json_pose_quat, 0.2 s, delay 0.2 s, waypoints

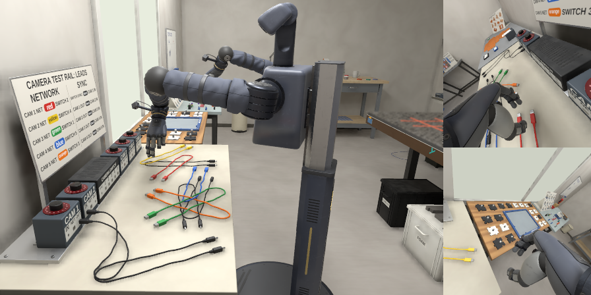R 497 -360 298, 4 6 -100, 82 -58 0, 33, tips 15 22 125, 24 71 125, 6 71 125, -10 40 66, -21 39 60. L 531 129 114, 7 3 -100, 42 -91 0, 34, tips 15 -22 124, 24 -71 126, 6 -71 126, -10 -40 66, -21 -39 60. Base. Camera -194 1179 544, 35 -88 -31, -93 -38 1
{"right": {"position": [0.497, -0.360, 0.298], "rotation": [0.016, -0.888, -0.459, -0.031], "gripper": 0.033, "thumb": [0.015, 0.022, 0.125], "index": [0.024, 0.071, 0.125], "middle": [0.006, 0.071, 0.125], "ring": [-0.010, 0.040, 0.066], "little": [-0.021, 0.039, 0.060]}, "left": {"position": [0.531, 0.129, 0.114], "rotation": [0.006, -0.976, -0.213, -0.036], "gripper": 0.034, "thumb": [0.015, -0.022, 0.124], "index": [0.024, -0.071, 0.126], "middle": [0.006, -0.071, 0.126], "ring": [-0.010, -0.040, 0.066], "little": [-0.021, -0.039, 0.060]}, "base": [0.000, 0.000, 0.000]}

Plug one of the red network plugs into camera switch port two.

{"right": {"position": [0.497, -0.360, 0.299], "rotation": [0.016, -0.886, -0.463, -0.032], "index": [0.024, 0.070, 0.125], "ring": [-0.010, 0.040, 0.067]}, "left": {"position": [0.529, 0.129, 0.098], "rotation": [0.013, -0.880, -0.474, -0.030], "index": [0.023, -0.070, 0.126], "ring": [-0.010, -0.041, 0.066], "little": [-0.021, -0.039, 0.059]}}
